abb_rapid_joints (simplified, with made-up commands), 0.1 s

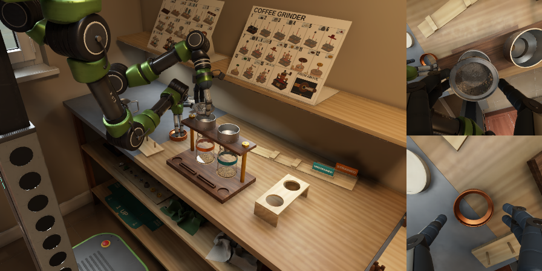R joints -19 13 89 25 -71 140, 557 -8 873, 0 0 -100, -54 -84 0, 101, tips 0 -59 146, 12 58 146, -12 58 146. L joints -42 44 76 39 -103 122, 500 -247 1089, 0 0 -100, -43 -90 0, 81, tips 0 50 146, 12 -49 147, -12 -48 147. Torso joints 677. Base. Camera -247 -1043 1623, 58 62 -52, 73 -68 0
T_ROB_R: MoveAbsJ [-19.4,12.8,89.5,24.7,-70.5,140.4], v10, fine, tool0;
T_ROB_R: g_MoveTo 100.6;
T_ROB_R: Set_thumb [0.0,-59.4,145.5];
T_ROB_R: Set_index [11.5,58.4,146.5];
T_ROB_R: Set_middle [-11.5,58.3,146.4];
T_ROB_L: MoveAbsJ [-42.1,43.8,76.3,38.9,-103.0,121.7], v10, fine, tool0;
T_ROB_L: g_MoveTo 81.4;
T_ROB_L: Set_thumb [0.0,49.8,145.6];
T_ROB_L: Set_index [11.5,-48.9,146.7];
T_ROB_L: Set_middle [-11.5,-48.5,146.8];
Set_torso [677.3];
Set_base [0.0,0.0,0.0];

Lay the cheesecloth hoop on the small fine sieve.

T_ROB_R: MoveAbsJ [-19.5,12.8,89.2,24.7,-70.2,140.3], v20, fine, tool0;
T_ROB_R: g_MoveTo 101.2;
T_ROB_R: Set_thumb [0.0,-59.9,145.4];
T_ROB_R: Set_index [11.5,58.9,146.8];
T_ROB_R: Set_middle [-11.5,58.5,147.1];
T_ROB_L: MoveAbsJ [-42.1,43.9,75.8,38.9,-102.7,121.5], v20, fine, tool0;
T_ROB_L: g_MoveTo 66.9;
T_ROB_L: Set_thumb [0.0,43.8,145.8];
T_ROB_L: Set_index [11.5,-43.3,146.8];
T_ROB_L: Set_middle [-11.5,-42.9,146.9];
Set_base [0.1,0.1,0.0];
